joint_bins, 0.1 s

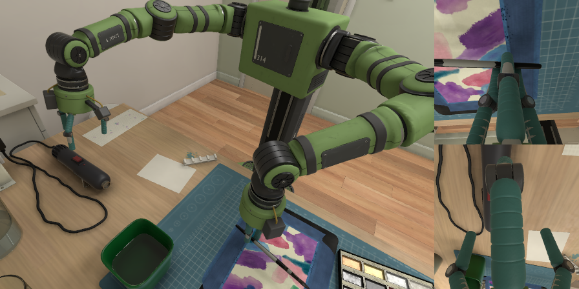R joints 96 14 -114 31 -70 74 -123, 681 -212 115, 16 0 -99, -66 -74 -11, 102. L joints 103 44 -123 86 -79 67 -112, 526 273 46, 0 0 -100, 51 -86 0, 13. Torso joints 644. Camera 801 376 544, -58 -49 -65, -69 71 8

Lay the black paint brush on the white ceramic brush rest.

128 129 128 129 128 128 129 255 129 128 128 129 128 129 128 1 128
